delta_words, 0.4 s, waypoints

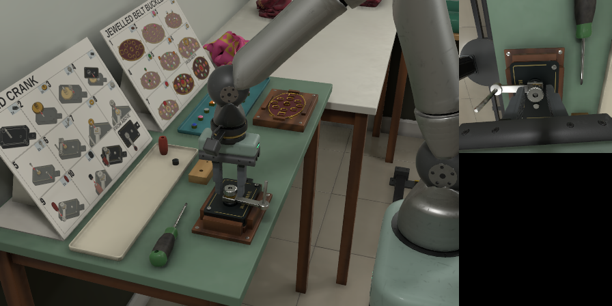R -8 649 937, 0 100 0, -96 0 27, 34. Camera 729, -1 52 86, 100 1 0

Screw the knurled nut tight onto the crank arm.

R away 1 ccw 55
